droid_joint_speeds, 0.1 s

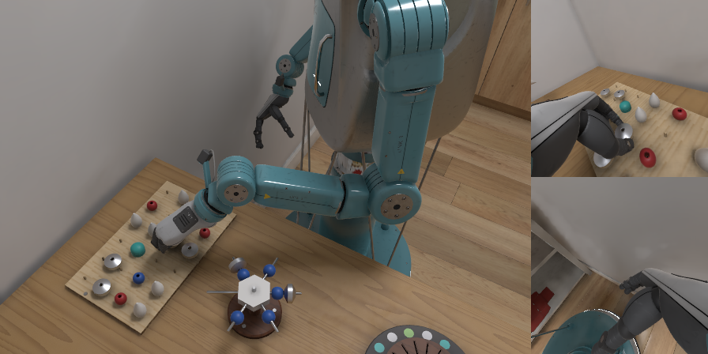R joints -19 26 -16 72 82 -28 4, 195 -227 562, -16 77 -61, 78 -28 -56, 96, tips 15 -12 123, 21 106 124, 4 106 125. L joints -1 12 0 113 3 -63 48, 461 275 785, 21 -31 -93, -83 -56 0, 14, tips 16 -27 124, 15 -67 125, 7 -44 69. Torso joints 317. Base. Camera 333 858 1598, -7 -67 -74, -99 10 0

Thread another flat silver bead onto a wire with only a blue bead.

[0.00, 0.00, 0.00, 0.00, 0.00, 0.00, 0.00, 0.00, 0.000, 0.000, 0.000, 0.000, 0.000, 0.000, 0.000, 0.000, 0.000, 0.02, 0.01, 0.01, 0.11, 0.02, -0.13, 0.00, 1.00, 0.000, 0.000, 0.000, 0.000, 0.000, 0.000, 0.000, 0.000, 0.000, 0.000, 0.000, 0.000, 0.00]
